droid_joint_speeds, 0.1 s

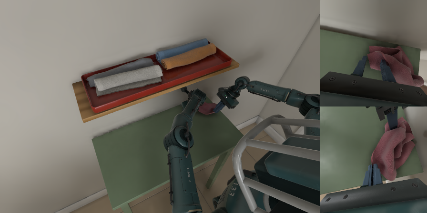R joints 93 56 -100 83 -63 66 -72, 533 -263 30, 10 47 -88, 99 0 11, 2. L joints 97 -19 -118 38 100 -58 57, 617 -131 24, 41 -10 -90, -6 -99 8, 40. Torso joints 249. Base. Camera 53 316 836, 60 -29 -75, -44 -90 -1

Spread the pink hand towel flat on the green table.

[0.00, 0.00, 0.00, 0.00, 0.00, 0.00, 0.00, 0.97, -0.03, -0.06, 0.01, -0.10, 0.01, -0.04, -0.04, 0.69, 0.000, 0.000, 0.000, 0.00]
